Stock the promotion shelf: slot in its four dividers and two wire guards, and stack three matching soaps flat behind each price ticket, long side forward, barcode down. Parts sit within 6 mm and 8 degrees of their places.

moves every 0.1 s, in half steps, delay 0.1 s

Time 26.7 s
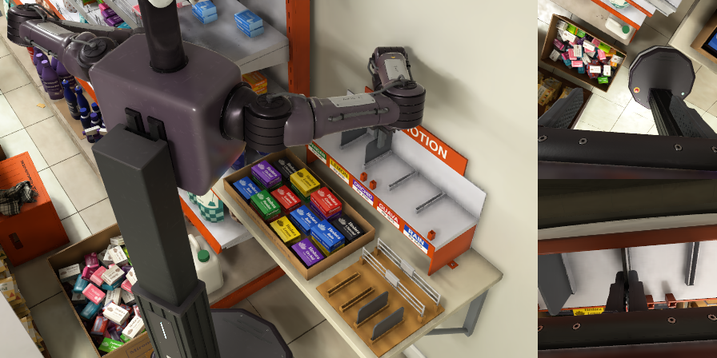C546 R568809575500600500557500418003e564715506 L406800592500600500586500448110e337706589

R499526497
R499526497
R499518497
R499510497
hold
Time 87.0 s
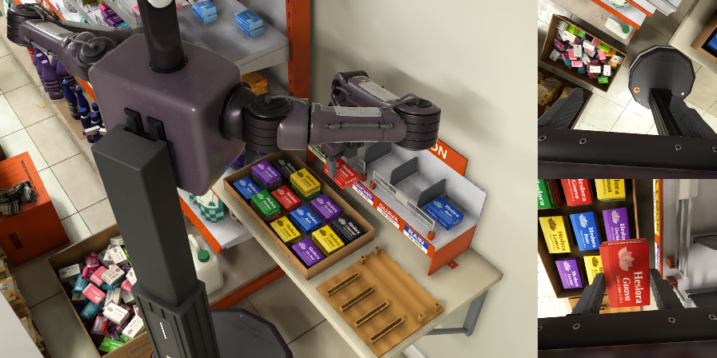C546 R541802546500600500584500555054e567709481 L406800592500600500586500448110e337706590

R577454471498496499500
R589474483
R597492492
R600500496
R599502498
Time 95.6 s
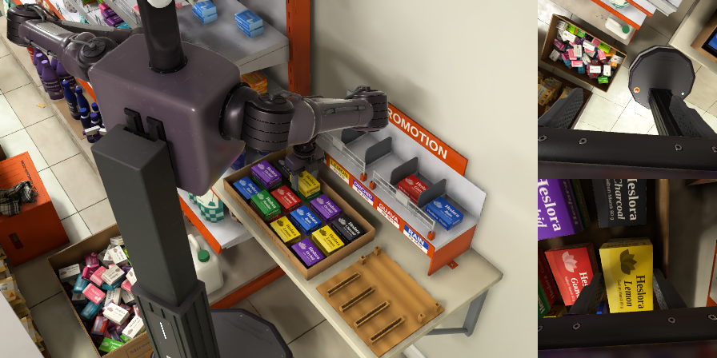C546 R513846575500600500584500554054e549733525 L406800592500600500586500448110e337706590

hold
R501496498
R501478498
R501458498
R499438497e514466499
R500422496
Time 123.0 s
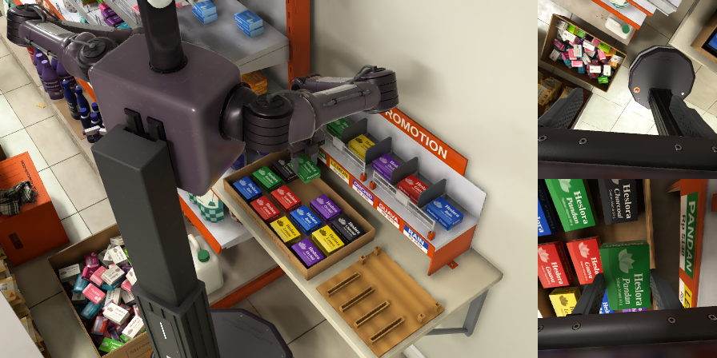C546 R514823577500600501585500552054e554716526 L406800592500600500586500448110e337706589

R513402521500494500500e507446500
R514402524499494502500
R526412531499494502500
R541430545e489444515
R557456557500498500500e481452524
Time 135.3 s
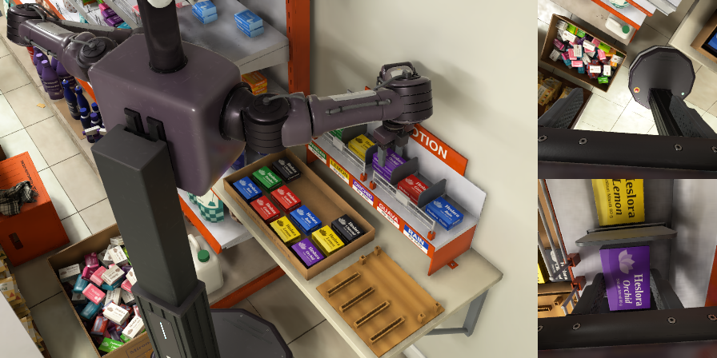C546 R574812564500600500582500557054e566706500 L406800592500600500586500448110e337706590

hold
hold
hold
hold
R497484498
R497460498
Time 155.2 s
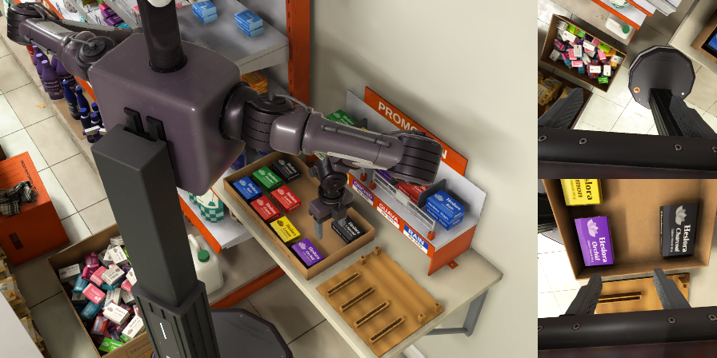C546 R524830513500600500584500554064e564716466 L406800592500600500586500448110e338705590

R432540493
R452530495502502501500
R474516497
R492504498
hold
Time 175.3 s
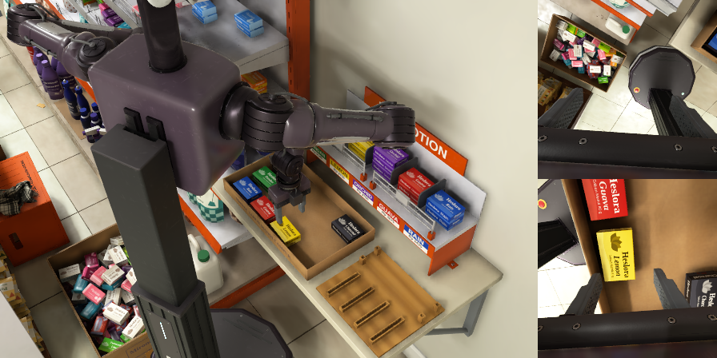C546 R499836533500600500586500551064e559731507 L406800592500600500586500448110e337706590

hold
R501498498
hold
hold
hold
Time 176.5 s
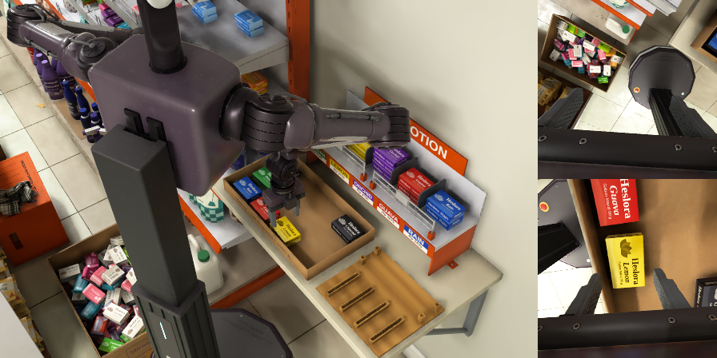C546 R497838533500600500586500551064e558732509 L406800592500600500586500448110e337706590

R490536517
R497542505500500500500
R499542497
R500536496
R502522497
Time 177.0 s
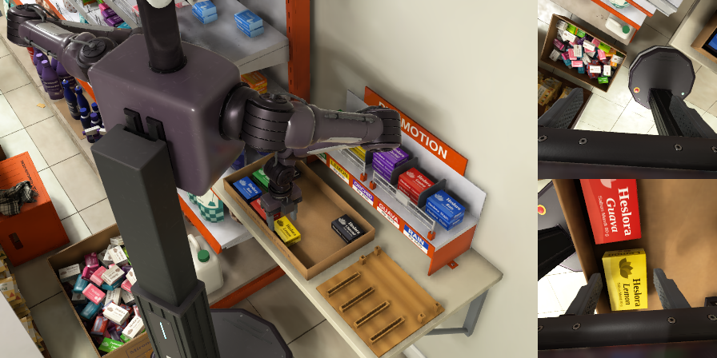C546 R496849537500600500586500551064e554738511 L406800592500600500586500448110e337706590

hold
hold
hold
R501498498500500500487
hold
hold
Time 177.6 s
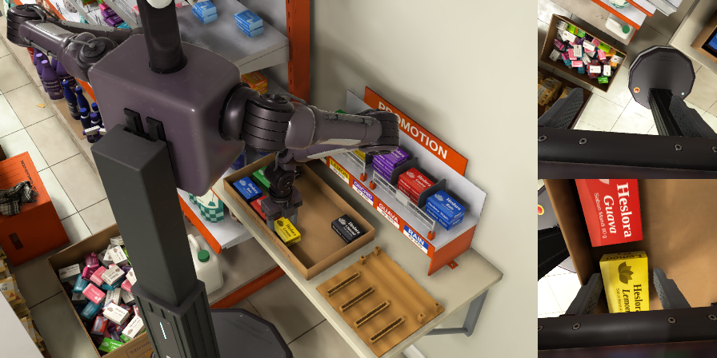C546 R496851537500600500586500551064e554739511 L406800592500600500586500448110e337706590

hold
hold
hold
R499488497
R499470497
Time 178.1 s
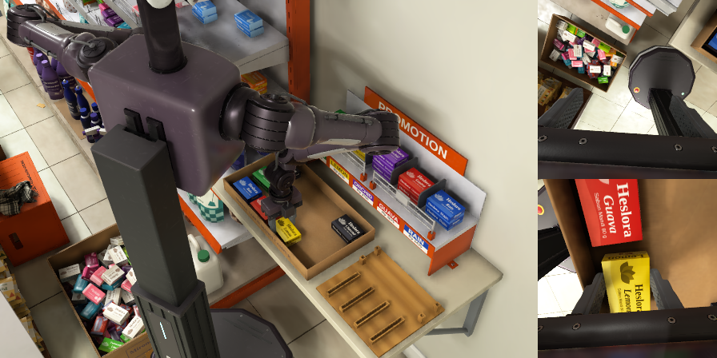C546 R496850537500600500586500551054e554738511 L406800592500600500586500448110e337706590

R503446499e513470501
R503426502e518460501
R515420514e522454499
R537424528500498500500
R552428542500496500500
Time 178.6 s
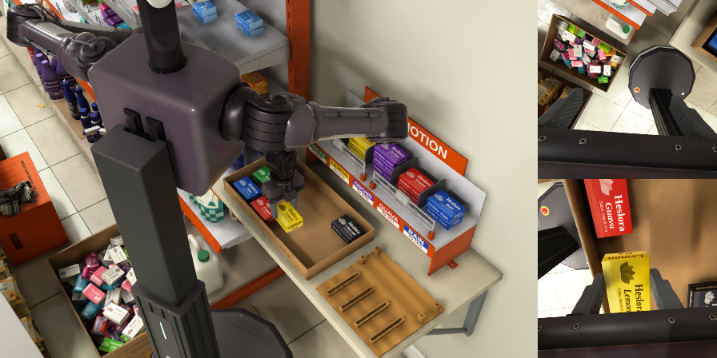C546 R500831540500600500586500551054e559728510 L406800592500600500586500448110e337706590

R559432546
R559434546498498499500
R558436548500496500500
R558434548500496500500
R558434548e505456499
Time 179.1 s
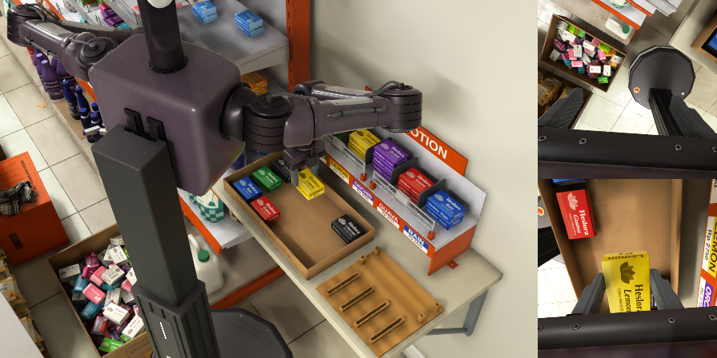C546 R516812554500600500584500554054e564715506 L406800592500600500586500448110e337706590

R558434548500498500500e503452502
R558434548500496500500e503444506
R560440551500496500500e498448511
R564450554e491456520
R569466557501498498500e489462526 Le502500504
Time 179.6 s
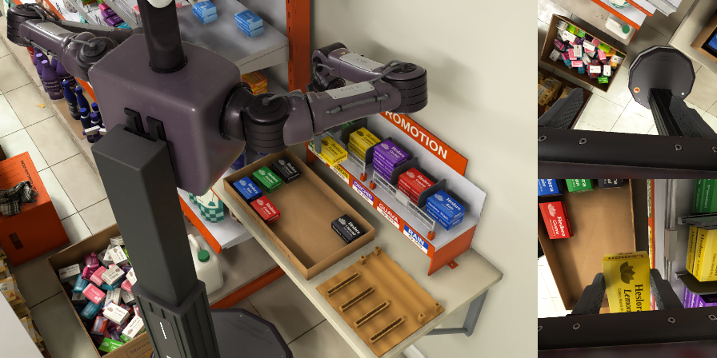C546 R533796569500600499583501556054e564701507 L406800592500600500586500448110e337707589

R573484561e488482532
R576498563e486496540
R576508561e480500546
R565506555e478502545
R548500540 Le502500504
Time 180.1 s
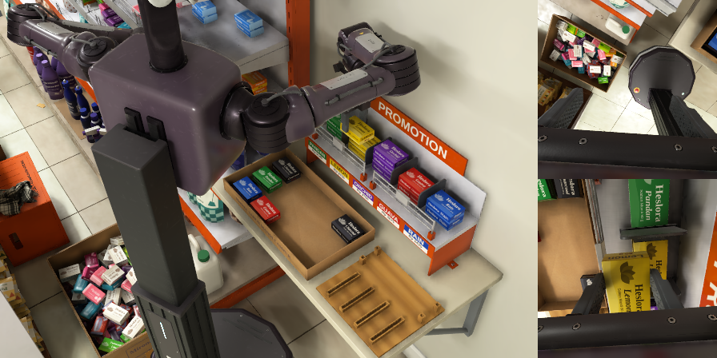C546 R553795586500600499582500557054e559699517 L406800592500600500586500448110e337707589

R530496524
R512500507
hold
hold
hold
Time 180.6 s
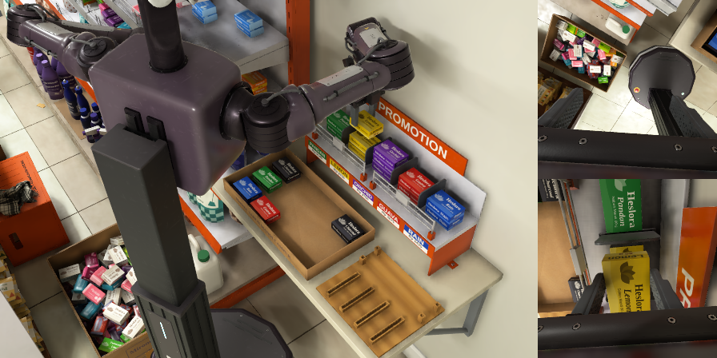C546 R557795589500600500582500557054e558698520 L406800592500600500586500448110e337706589

R500518496
R501536494
R501538494
R499528497
R500522496
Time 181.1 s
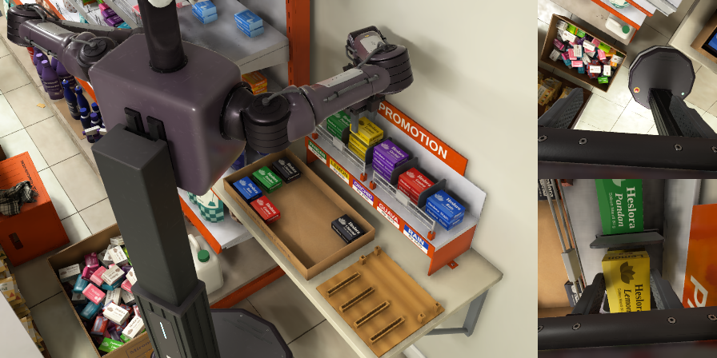C546 R557803589500600500582500557054e558702521 L406800592500600500586500448110e337706589

R500516496
R498508496
hold
hold
R499502497499500502510
hold
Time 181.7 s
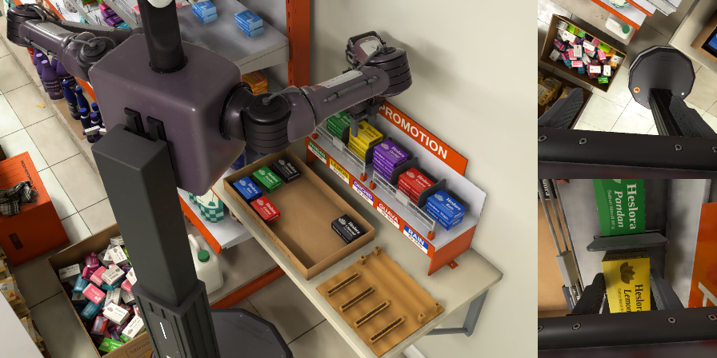C546 R557805589500600500582500557054e557704522 L406800592500600500586500448110e337706589

R499502497500500500500
hold
hold
hold
R499482497
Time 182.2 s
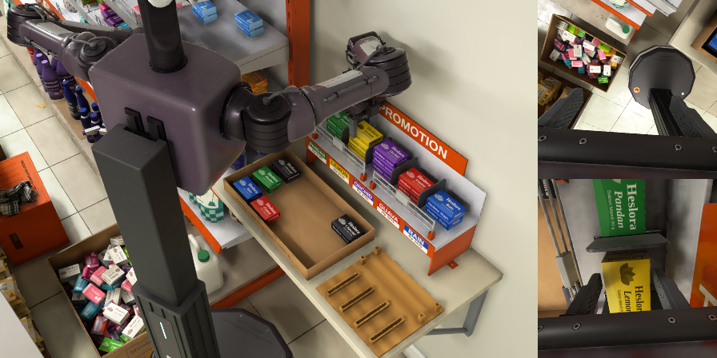C546 R557806589500600499582500557064e557704522 L406800592500600500586500448110e337706589

R499454497
R477446496
R439464494
R408488495500498500500
R394500496
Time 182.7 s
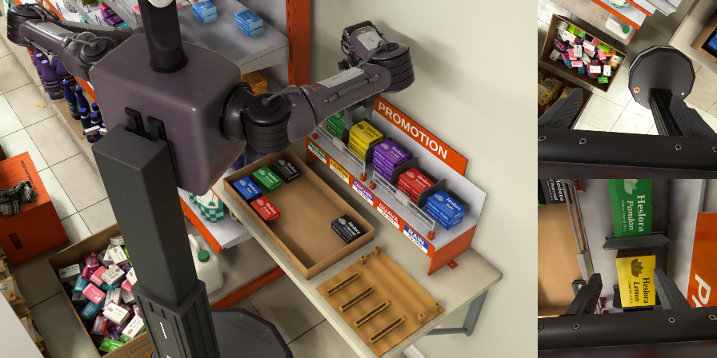C546 R548797589500600500582500557064e558700521 L406800592500600500586500448110e337706589

R390508494500498500500
R390514494500498500500e475510539
R396522495500498500500e473512542
R402536493500496500500
R411556494
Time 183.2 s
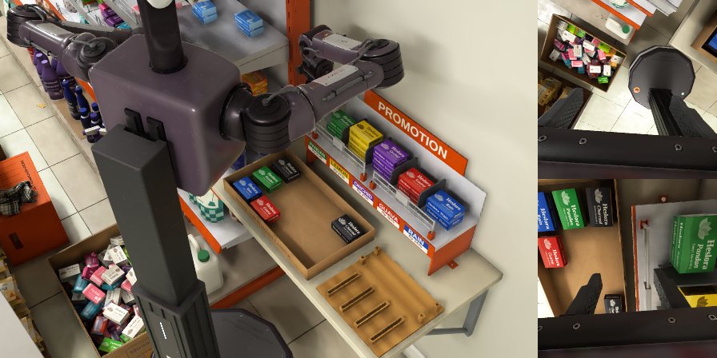C546 R519801588501600500581499559064e552704530 L406800592500600500586500448110e337706589

R421572496
R429580495
R431582495501498503500
R431582495e448552537
R431580495500498500500
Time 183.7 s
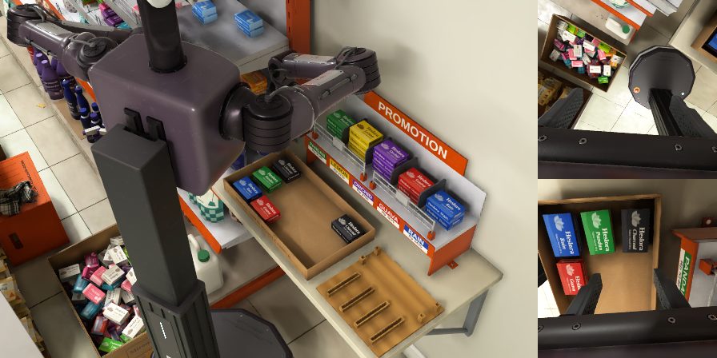C546 R497822587500600499580501560064e540719541 L406800592500600500586500448110e337706590

R439570494
R452556495
R473536495
R490514497
hold
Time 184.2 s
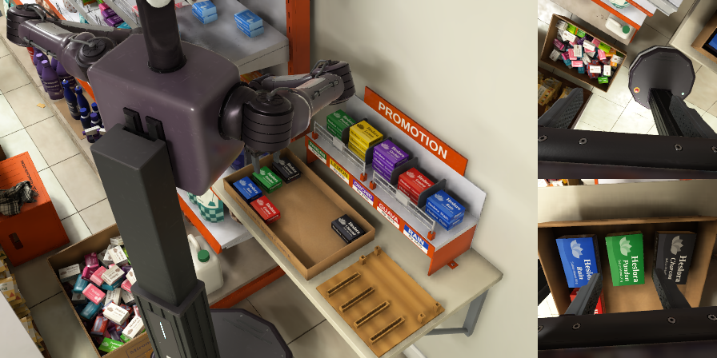C546 R484838587500600499579500561064e530728545 L406800592500600500586500448110e337706590

hold
R499498497
R499508497502498501500
R499528497
R502542497
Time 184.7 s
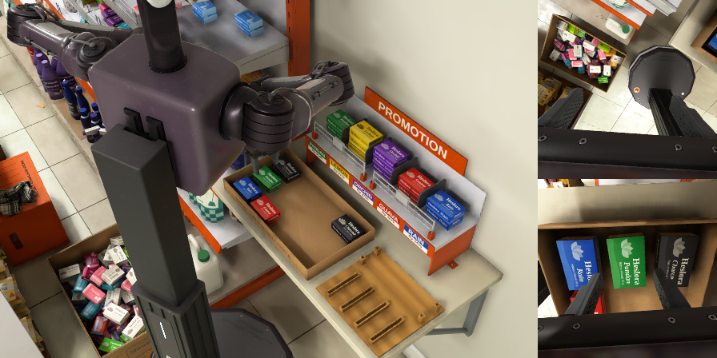C546 R484840587500600500579500561064e529730545 L406800592500600500586500448110e337706590

R501546498
R501546498
R499540497
R499528497e482512503
hold
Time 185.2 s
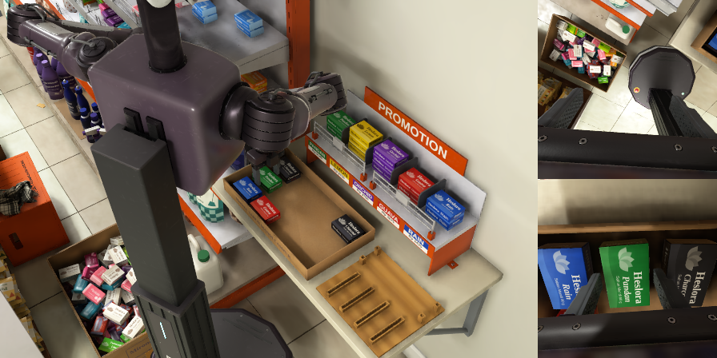C546 R484852587500600500579501562064e524736545 L406800592500600500586500448110e337706590

hold
R502498497
hold
hold
R501498498501500498487
hold
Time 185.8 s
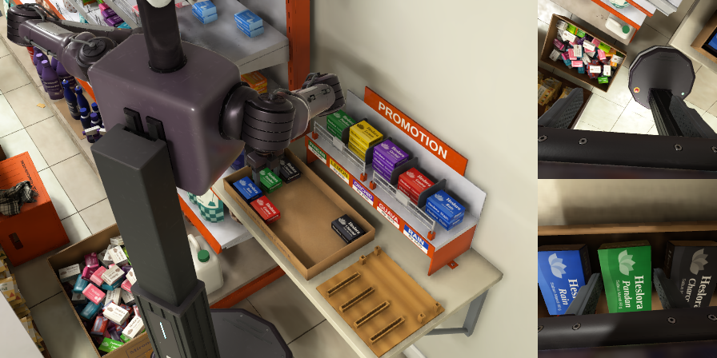C546 R484853587500600500579500562064e524736545 L406800592500600500586500448110e337706590

hold
hold
hold
hold
R500496496
R500478496
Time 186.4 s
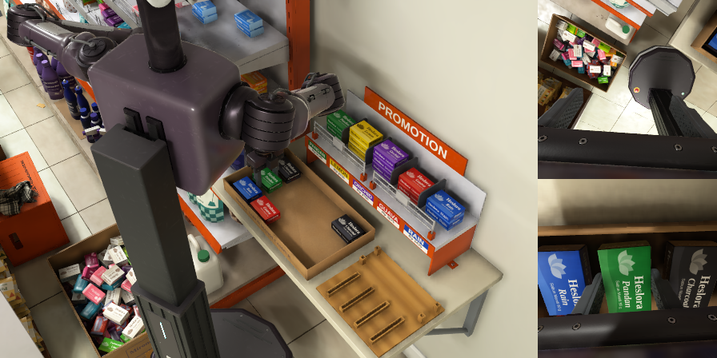C546 R484852587500600500579500562054e524736545 L406800592500600500586500448110e337706590

R501458498
R503436499
R507420500
R525414505499502502500e536448498
R541416510499504502500e539442493
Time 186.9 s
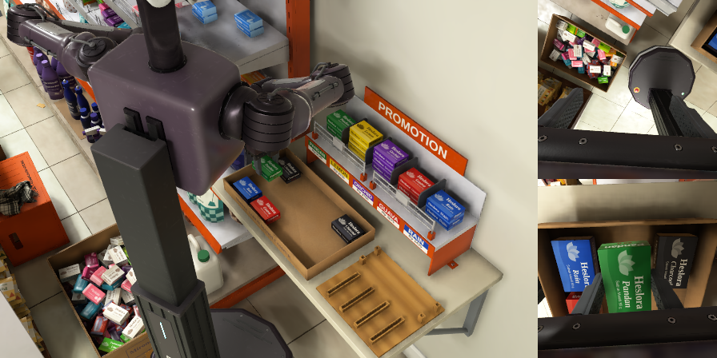C546 R486835588500600500579500561054e533726544 L406800592500600500586500448110e337706590

R552418514
R555420516500502500500
R556420519500504500500
R556420519
R557420517500502500500
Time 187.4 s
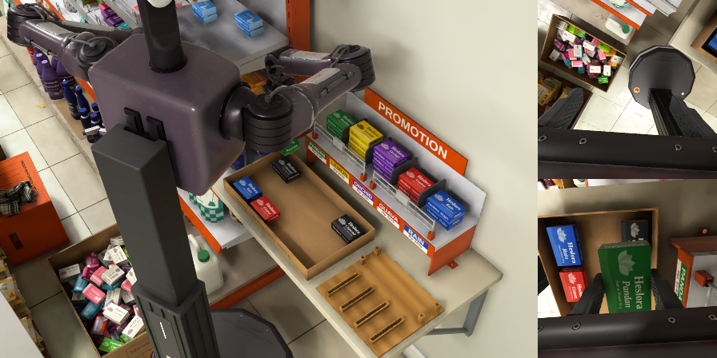C546 R502812593500600500581500559054e543712540 L406800592500600500586500448110e337706590

R560424517500502500500
R570438520500502500500e515458486
R580456526500502500500e503458495
R588478528e497466501
R593494531e495486504
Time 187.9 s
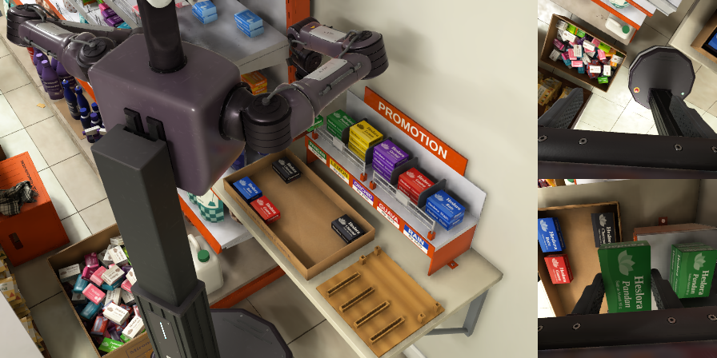C546 R522798600499600500582500557054e547700536 L406800592500600500586500448110e337706590

R593502531e489502510
R588504528e487508514
R571502521e487510514
R550502513e486506515
R527500505e488504512
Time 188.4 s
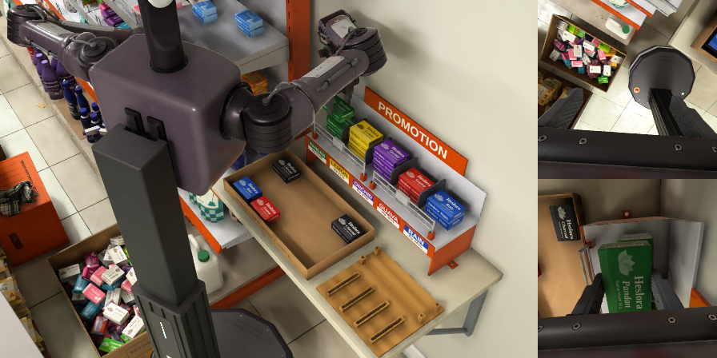C546 R543799608499600500582501557054e545701538 L406800592500600500586500448110e337706589

hold
hold
hold
hold
hold
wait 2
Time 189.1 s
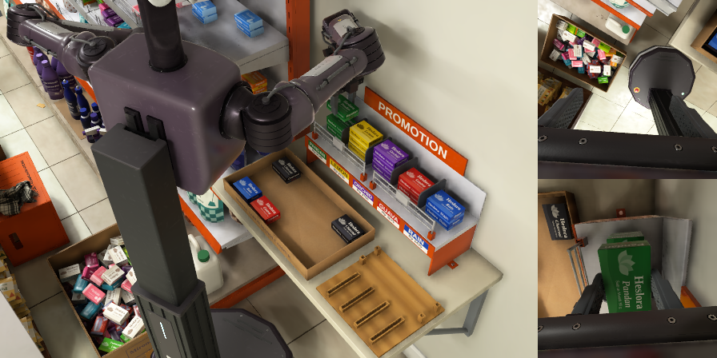C546 R544799608500600500582500557054e544701538 L406800592500600500586500448110e337706589

hold
R500514493500502500500
R500528493
R501530494
R502522497
R500516496
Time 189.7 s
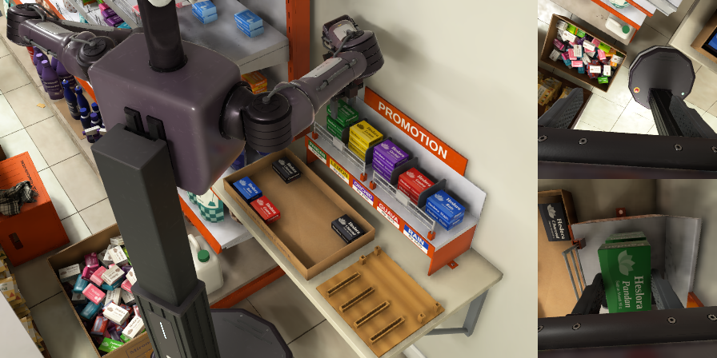C546 R544805608500600500582500557054e544705539 L406800592500600500586500448110e337706589

R500514496
R500506496501500498500
hold
hold
hold
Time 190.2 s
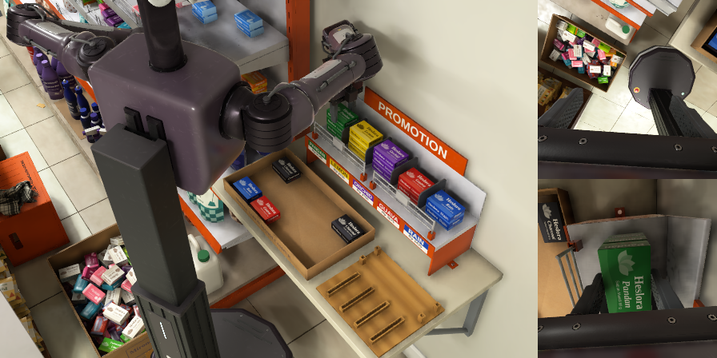C546 R544807608500600500582500557054e544706539 L406800592500600500586500448110e337706589

R500500496500500500510
hold
hold
hold
hold
hold
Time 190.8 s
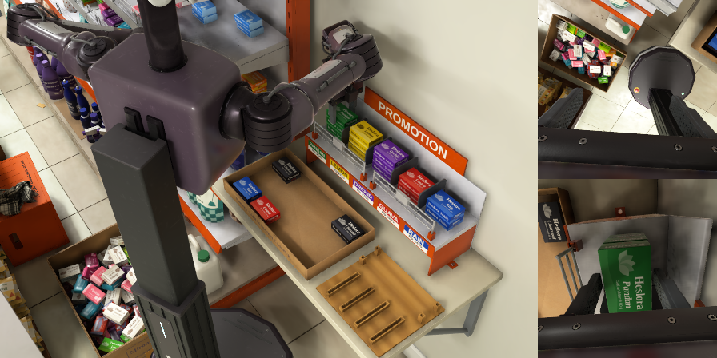C546 R544807608500600500582500557064e544706539 L406800592500600500586500448110e337706590

R501484498
R501460498
R485446489
R458452477
R433470468
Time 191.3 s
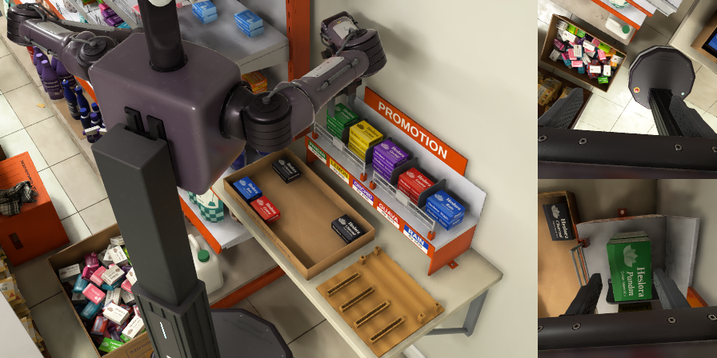C546 R540798606500600500582499557064e546700536 L406800592500600500586500448110e337706589

R415494459
R408512455e501502498
R407518457
R409526458
R412540460
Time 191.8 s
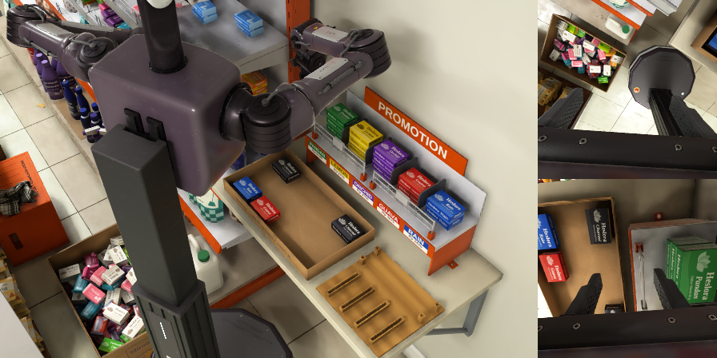C546 R515801595501600500582499557064e547702535 L406800592500600500586500448110e337706589

R417550463
R423558464
R425562465e471540525
R425562465e466538526
R425562465
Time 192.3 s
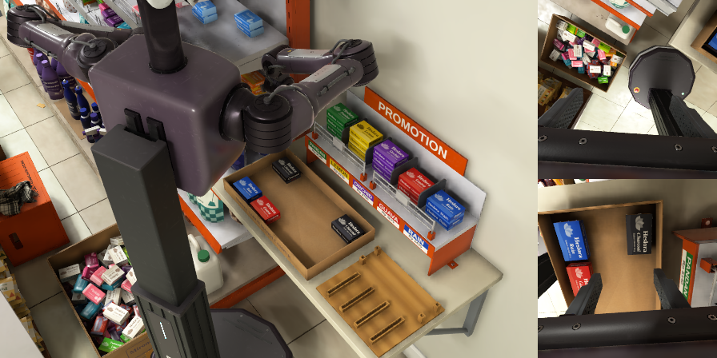C546 R493817586500600500582500557064e540712542 L406800592500600500586500448110e337706589

R425564465
R426564464
R428562465
R437554470
R450540475
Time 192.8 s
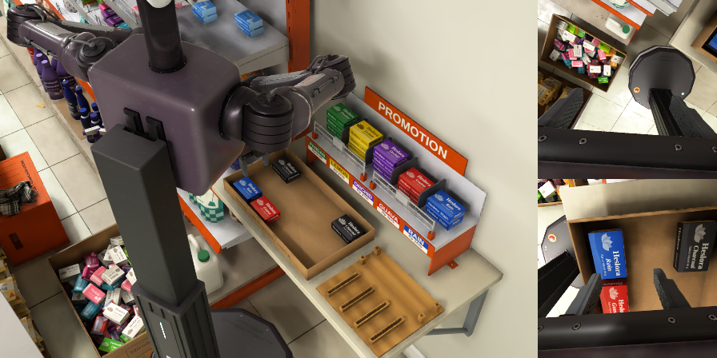C546 R473834578500600500582500557064e528727547 L406800592500600500586500448110e337706590

R468524484
R488510493
hold
hold
hold
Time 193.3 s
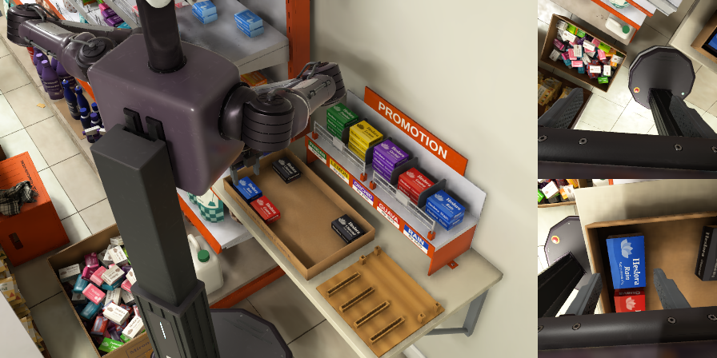C546 R469838576500600500582500557064e525730547 L406800592500600500586500448110e337706590

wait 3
R501498498
hold
R501498498
hold
R501502498
R501516498
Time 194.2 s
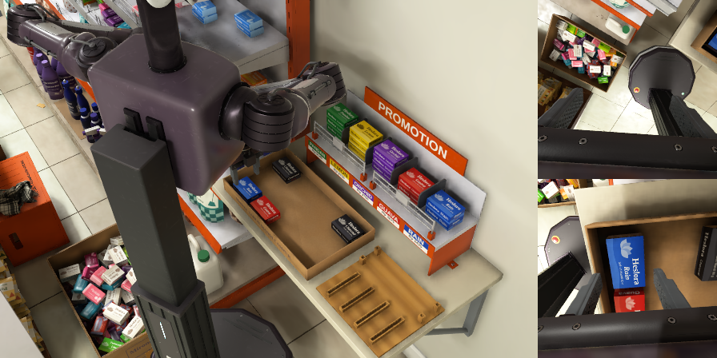C546 R469838576500600500582500557064e525730547 L406800592500600500586500448110e337706590

R501532498500498500500e485512503
R501540498
R501540498
R502536497
R502530497
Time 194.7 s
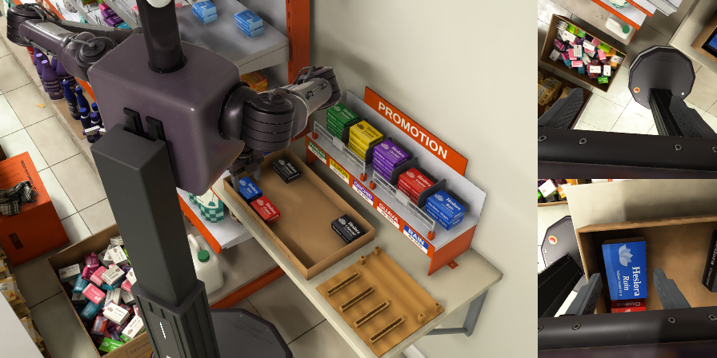C546 R469847576500600500582500557064e521735547 L406800592500600500586500448110e337706590

R501516498
R501504498
hold
hold
R502498497500500500487
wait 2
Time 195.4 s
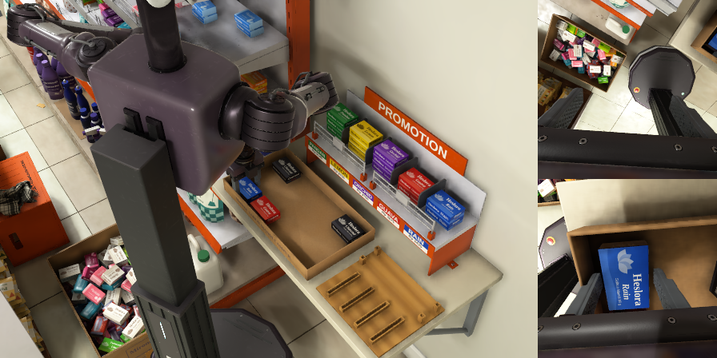C546 R469851576500600500582500557064e521736547 L406800592500600500586500448110e337706590

hold
hold
hold
R499488497
R499468497
R504444498e519466507
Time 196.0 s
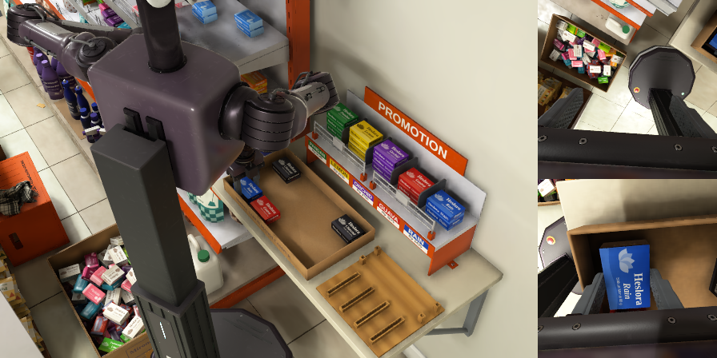C546 R469849576500600500582500557054e522735547 L406800592500600500586500448110e337706590

R507424495e526454506
R527422486e545452494
R557436473e564454477
R581448464e576458461
R588452461e577456452
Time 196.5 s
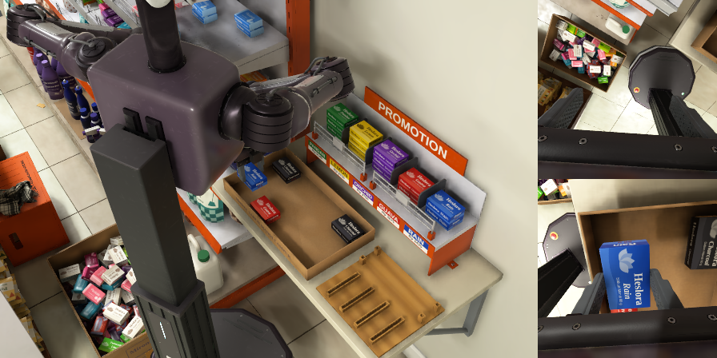C546 R478831573500600500582500557054e537722542 L406800592500600500586500448110e337706590

R588454461e571456446
R585456462e568456440
R585456462e562456434
R585456462e557460427
R588456461e548460422
